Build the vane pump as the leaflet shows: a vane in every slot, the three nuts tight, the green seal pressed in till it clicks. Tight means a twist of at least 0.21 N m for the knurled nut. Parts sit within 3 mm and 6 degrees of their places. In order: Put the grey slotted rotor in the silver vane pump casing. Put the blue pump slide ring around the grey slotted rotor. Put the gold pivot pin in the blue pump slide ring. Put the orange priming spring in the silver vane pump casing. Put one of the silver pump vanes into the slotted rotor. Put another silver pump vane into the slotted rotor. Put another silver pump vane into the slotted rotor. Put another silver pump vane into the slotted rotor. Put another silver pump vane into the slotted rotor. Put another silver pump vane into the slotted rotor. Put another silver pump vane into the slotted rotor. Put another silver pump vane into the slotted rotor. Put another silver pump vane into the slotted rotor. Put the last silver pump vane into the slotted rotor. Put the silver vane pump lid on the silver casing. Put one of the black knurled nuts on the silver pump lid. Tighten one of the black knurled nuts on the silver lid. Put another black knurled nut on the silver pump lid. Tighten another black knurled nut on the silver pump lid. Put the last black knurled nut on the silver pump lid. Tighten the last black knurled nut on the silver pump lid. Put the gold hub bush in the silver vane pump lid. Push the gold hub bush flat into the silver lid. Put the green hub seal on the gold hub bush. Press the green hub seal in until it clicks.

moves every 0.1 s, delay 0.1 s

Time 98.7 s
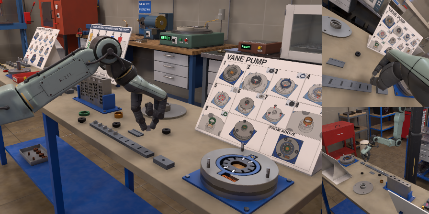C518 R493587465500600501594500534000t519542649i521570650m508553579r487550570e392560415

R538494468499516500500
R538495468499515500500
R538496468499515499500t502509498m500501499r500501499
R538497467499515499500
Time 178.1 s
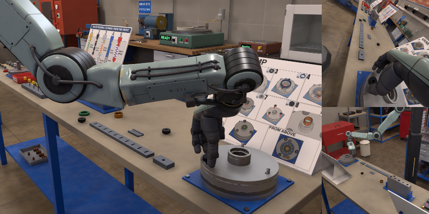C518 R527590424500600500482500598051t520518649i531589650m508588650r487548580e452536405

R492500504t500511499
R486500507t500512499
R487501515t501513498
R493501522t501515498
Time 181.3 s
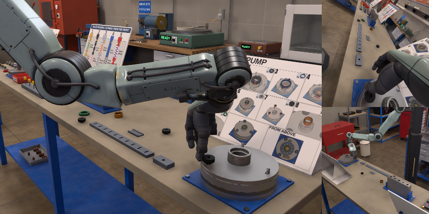C518 R525590434500600499483500599045t527524649i531589650m508588650r487548580e450538409

R515500482t492502500
R507501476t492495500
R496501477t493488502
R487502481t498481503
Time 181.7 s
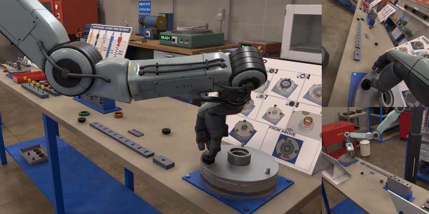C518 R531590429500600500482500598028t516541645i531589650m508588650r487548580e456533407

R481503488t503478504
R477503496t507477504
R480503508t514487503
R488502521t517500501
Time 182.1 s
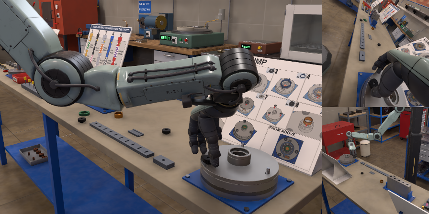C518 R525590425500600500482500598057t508512648i531589650m508588650r487548580e450538405

R501501525t515509501
R511501522t510517500
R518501510t501520500
R520500494t493516499
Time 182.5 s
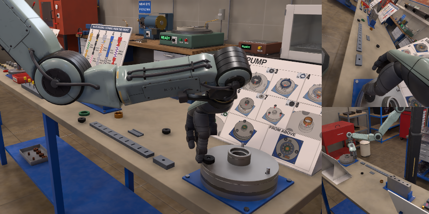C518 R525591434499600499483501599053t534516649i531589650m508588650r487548580e450538409

R517500482t489509499
R510500476t487500500
R498501477t490489502
R488502480t490480504
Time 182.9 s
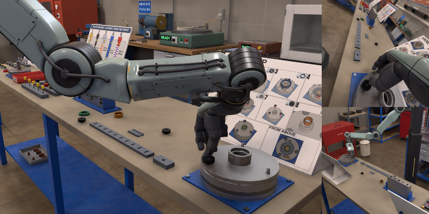C518 R530590429500600500483500598023t525546643i531589650m508588650r487548580e455533407

R482502486t493472506
R479501492t498464507
R484502502t500459507
R493504512t502457506
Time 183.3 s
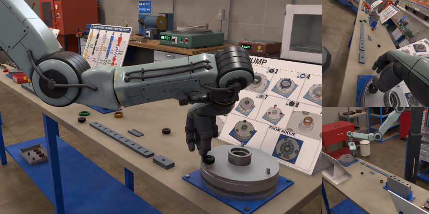C518 R523589428500600500482500598026t516543644i531589650m508588650r487548580e449538406

R506504516t501461503
R516503517t498474500
R522502506t493485499
R525502493t486494499
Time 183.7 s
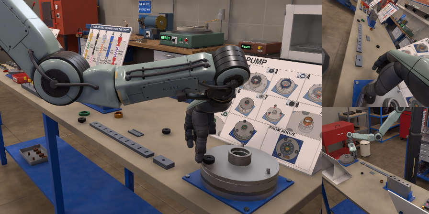C518 R524590434499600499484501599063t535506650i531589650m508588650r487548580e449539409

R522502482t479498499
R517502475t471497500
R506502475t468495499
R495501484t472506499
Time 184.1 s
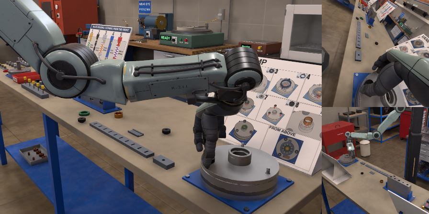C518 R530590427500600499485501599063t525506649i531589650m508588650r487548580e454534406

R490501493t497513499
Rt506513500
Rt508511500
Rt507508500
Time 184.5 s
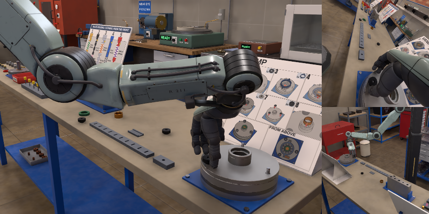C518 R527590424500600500483500599052t514517648i531589650m508588650r487548580e453536405

Rt507509500
Rt505504500
R493500502t504506500i500498500m500498500r500500499
R484500503t503510499i499496499m500496499r500500496
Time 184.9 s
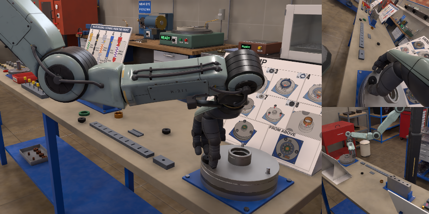C518 R528590424500600500482500598051t517518649i531589650m508588650r487548580e453535405

R481500509t503513499i499495500m500495499
R487501518i500497500m500497499r500500496
R498500524t500512499i500497500m500497500r500500497
R510500524t498499500i501504500m500505501r500500504
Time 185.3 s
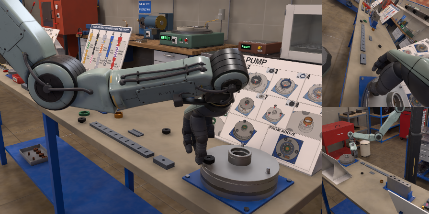C518 R522591429500600500483500598037t522527648i530584650m508584649r487548575e447540407

R518501515t498495501
R522500500
R519500487
R513500479t499496500
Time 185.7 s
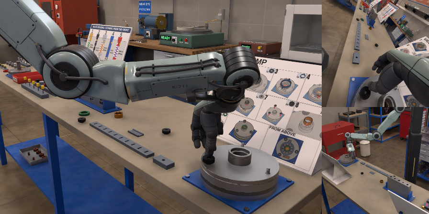C518 R529590434499600499482500598040t520528648i531588650m508588650r487548579e454535409

R502500476t500493501
R488501479t502491501
R483501486t504492501
R488501494t507496501
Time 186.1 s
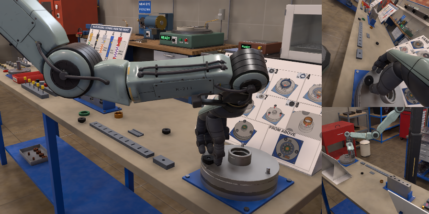C518 R530591425500600500482500598048t513521649i531588650m508588650r487548579e455533405

Rt507501500
Rt505504500
Rt504505500
R495500501t503507500
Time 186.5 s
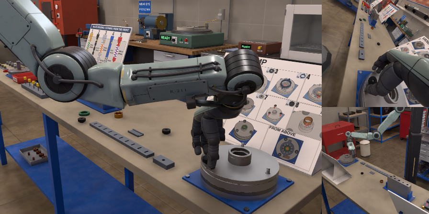C518 R528591424500600500482500598051t520518649i531588650m508589650r487548579e453535405

R485500503t502508499
R481500509t501508499
R486501518t501509499
R497501523t499507499
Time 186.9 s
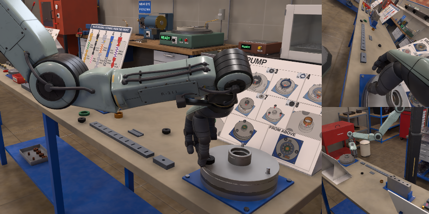C518 R522590427500600500483500598046t523523649i531588650m508589650r487548579e448539406

R510500523t498504500
R518500514t498499500
R522500500t498497500
R519500488t498496500
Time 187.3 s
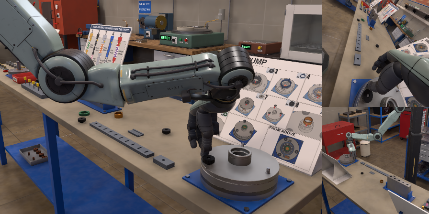C518 R527591434499600499482501598041t521528648i531588650m508589650r487548579e451537409

R513500479t498495501
R502500476t499493501
R489501479t501491501
R483501486t504492501
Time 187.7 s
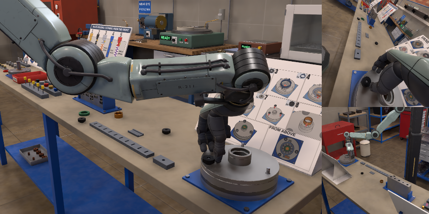C518 R531590427500600500482500598043t514526648i531588650m508589650r487548579e457532406

R488500494t508496501
Rt508501501
R498501500t506504500
R499501500t504506500
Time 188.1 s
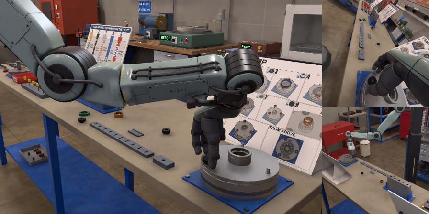C518 R528590424500600500482500598052t520517649i531588650m508589650r487548579e453535405

R500500496t500502500i500498500m500497500
R501500489i500496500m500495500
R502499487t498501499
Ri500496500m500495500
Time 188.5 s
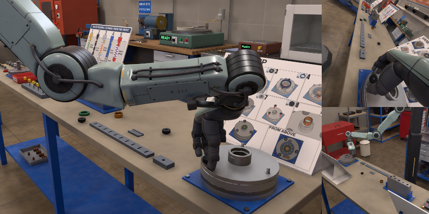C518 R528590421500600500482500598046t521520649i531585650m508585650r487548579e453535404

Ri500496500m500495500
R500500500i500496500m500495500
Ri500496500m500495500
Ri500496500m500495500
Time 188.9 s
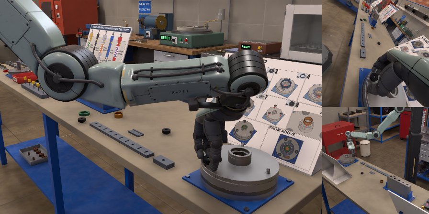C518 R528590420500600500482500598040t519520648i531581650m508579650r487548579e454534403

Ri500496500m500495500
Ri500496500m501500500
Ri500496500
Ri500496500
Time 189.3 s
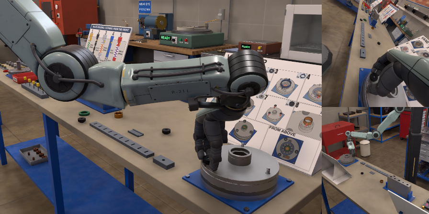C518 R528590420500600500482500598037t519520648i531576650m508577650r487548579e454534403

Rt500506500i499499500m500497499
Rt501516498i499495498m499492497r500500498
R500501500500508500500t502526495i498490496m499488495r500500496
R500501499500525500500t502525494i498488496m499487495
R500499498500537499500t502521494i498487496m499486495r500500496
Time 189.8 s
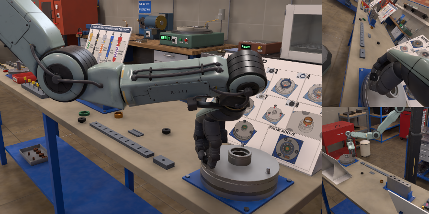C518 R528591421500600500487500599022t520532647i531573649m508574649r487548578e452536403

R500499499500537499500m499486495r500500497
R500500499500534500500i498486496r500500497
R500500498500533500500r500501497
R500500498500533499500m500486494r500501497
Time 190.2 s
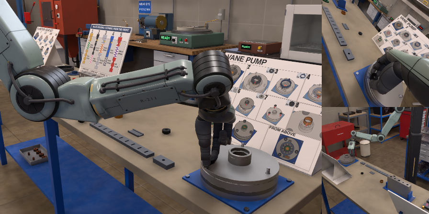C518 R528590421499600500540500592020t519534647i531572649m507574649r487548573e437546404

R500500498500533499500
R499500498500533500500r500501497
R499500498499533500500
R499500498499533499500
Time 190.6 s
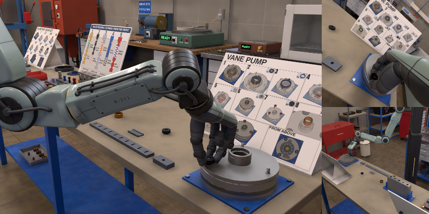C518 R528590421499600501579500561020t519534647i531572650m508574650r487550570e425552408

R499500498499533499500r500502499
R499500498499528500500
R499500499500515500500
hold
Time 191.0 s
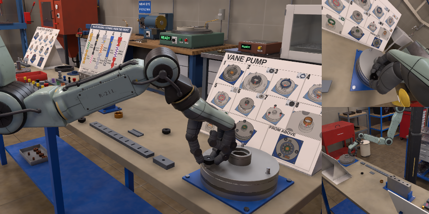C518 R529590420500600500598500518020t520534647i531572650m508574650r487552568e417555412

hold
R498500498499514500500
R498500498499527500500
R498500499499531501500
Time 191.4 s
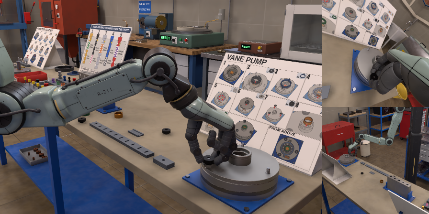C518 R529590420500600500600500506020t520534647i531572650m508573649r487552568e416556412

R498500499500531501500
R498500499500521500500
hold
hold
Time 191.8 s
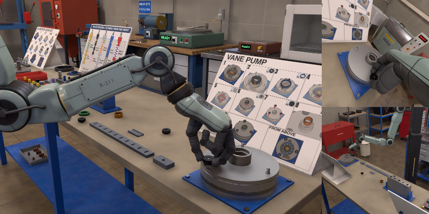C518 R529590420500600501594500465020t520534647i531572650m508573649r487552568e416556416

R498500499499514501500
R498500499500528501500
R498500500500533501500
R498500500499531501500
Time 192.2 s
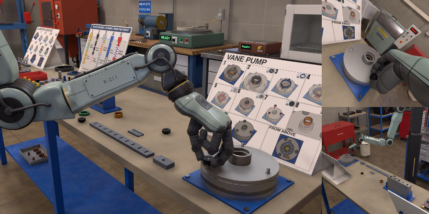C518 R529590420500600501584500446020t520534647i531572650m508573649r487552568e419555418

R498499500499519500500
hold
R498499500500501501500
hold
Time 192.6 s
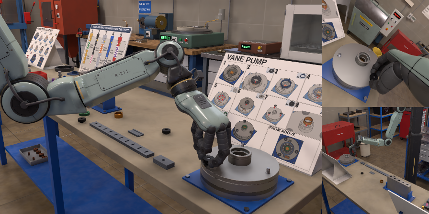C518 R529590420501600500565499424020t520533647i531572650m508573649r487552568e423553421

R498500500500503501500
R498500500500514500500
R498500500500526500500
R498500500500532501500
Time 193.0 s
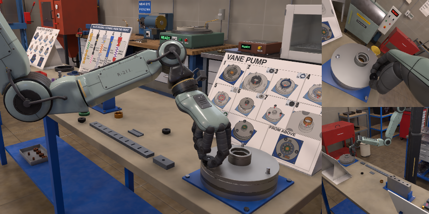C518 R529590420501600500557500418020t520533647i531572650m508573649r487552568e426552422

R498499500500531501500
R498499501500519501500
hold
R498499501500501501500
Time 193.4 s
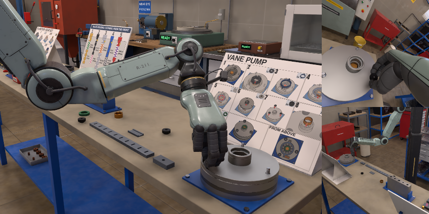C518 R529591420501600500520500402020t520533647i531572650m508573649r487552568e436546426

hold
R499499500500500500500
hold
hold
hold
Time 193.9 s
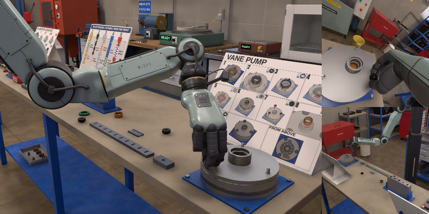C518 R529590420501600500519500402020t520533647i531572650m508573649r487552568e436546426

R500500500500500500500
hold
R499499500
hold
Rt502519495m499488495
Rt501510498i499494498m500494498
Rt500500499i500501500m501500500
Rt500499500m500501500
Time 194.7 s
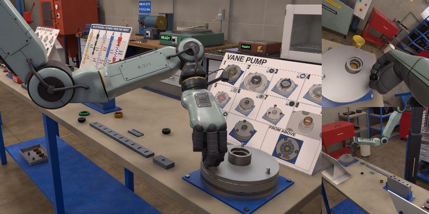C518 R529590420501600500519500402020t520532647i531571650m508573649r487552568e436546426

Ri500501500
Rm499501499
Rt500499500i500501500
Rt500495500i500506500m500506500r500499501
Rt499490500i500513499m500512500r500498505
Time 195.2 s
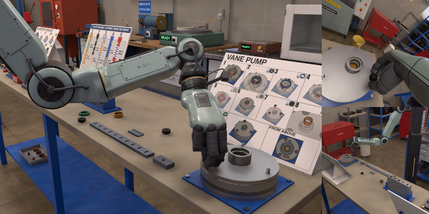C518 R528590420501600500519500402025t520530648i532574650m508575649r487552568e436546426

Rt499491501i499514500m500512501r500499506
Rt500495501i499509500r500499506
Rt500500501r500499506
Rt500503500m500501500r500498505
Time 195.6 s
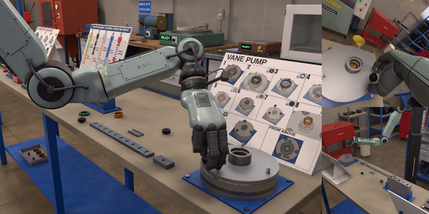C518 R528590420501600500519500402048t519521648i531588650m508587650r487550574e436546426

R500500500500490501500t500503500r500499504
R500500501500474501500
R499500501500465500500
R498500500500463499500
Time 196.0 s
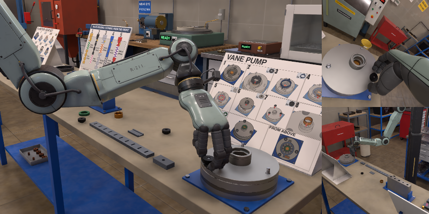C518 R529590420499600500544500410045t519524648i531588650m508588650r487549579e432549424

R499500499500463499500
R500500500500463500500
R500500500500465500500
R500500499501467500500
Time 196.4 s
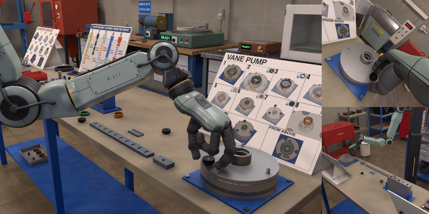C518 R528590420499600499585500448045t520524649i531588650m508588650r487549579e420554419

R499500499501467499500
R500500500501468499500
R500500500501469500500
R500500499501468500500
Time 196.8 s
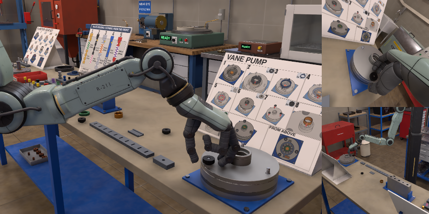C518 R528590420500600499600500495045t520524649i531588650m508588650r487549579e415556414

R500500499501468500500
R500500500501468500500
R501500501501467500500
R502501502500465501500m501506501
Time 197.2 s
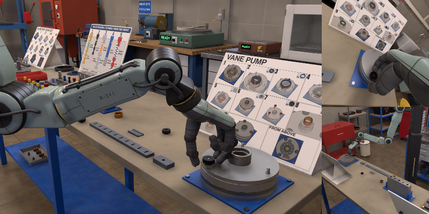C518 R528590419501600499590500543043t520524649i531588650m508584649r487549579e418555410

R502501501500464501500m501506501
R501500500501462501500m501506501
R500500499501460501500m500501500
R500500499500459501500m500499500
